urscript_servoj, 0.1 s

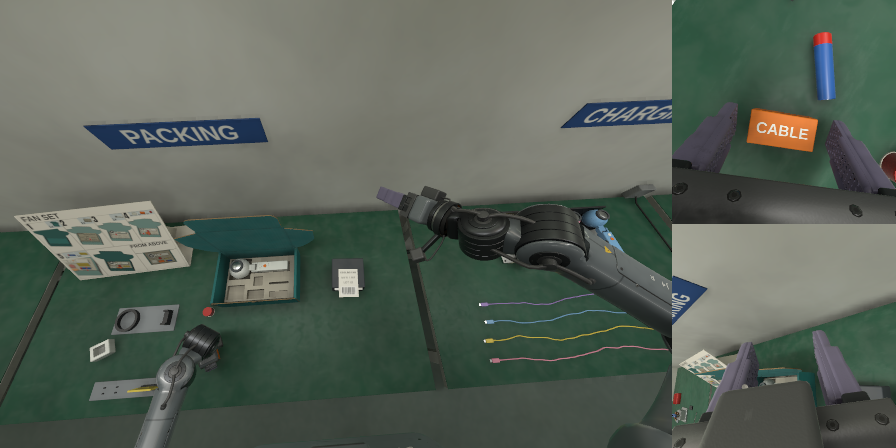R joints 50 68 -51 135 -40 -29 141, 502 -153 451, 71 50 -50, 12 -78 -61, 54. L joints -35 21 7 110 -23 -86 -38, 187 426 37, -16 36 -92, 91 42 0, 85. Torso joints 667. Base. Camera 222 -4 899, 44 -3 -90, -6 -100 0
servoj([0.8661, 1.1803, -0.8908, 2.3540, -0.6961, -0.5060, 2.4524]) # right
rq_move(107) # right
servoj([-0.6044, 0.3691, 0.1282, 1.9119, -0.4083, -1.5084, -0.6647]) # left
rq_move(26) # left
set_torso([0.667])
set_base([0.000, 0.000, 0.0000])

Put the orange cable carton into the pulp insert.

servoj([-0.6030, 0.3733, 0.1234, 1.9065, -0.4057, -1.5021, -0.6603]) # left
